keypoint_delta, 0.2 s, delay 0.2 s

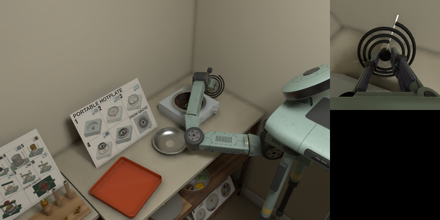R 276 1168 1558, 36 68 64, 89 -3 -46, 31. Camera 1256, 0 66 75, 100 1 0

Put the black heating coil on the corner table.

R500504499527499486473500515
